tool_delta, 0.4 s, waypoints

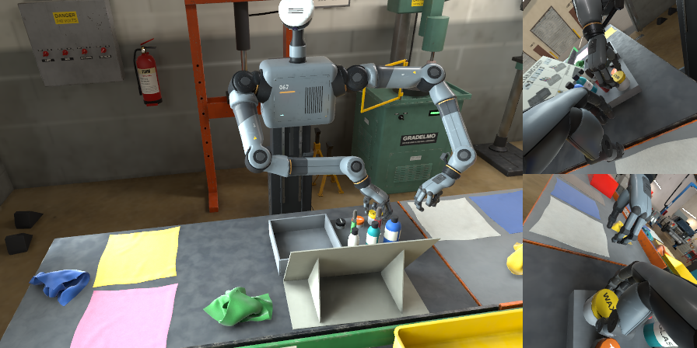R 412 881 1192, 0 100 0, 88 0 -47, 45, tips 16 15 124, 26 77 125, 6 75 124, -14 43 56. L 597 840 1181, 1 100 -1, 95 0 30, 44, tips 17 -16 124, 26 -77 125, 6 -77 124, -13 -41 66. Base. Camera 1782, -2 50 87, 100 4 0

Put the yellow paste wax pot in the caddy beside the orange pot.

R500501510500500500485t504527494i499486497m500487496r500500500 L500500500500500500499t500500500i500501500m500500500r500500500 B500500500
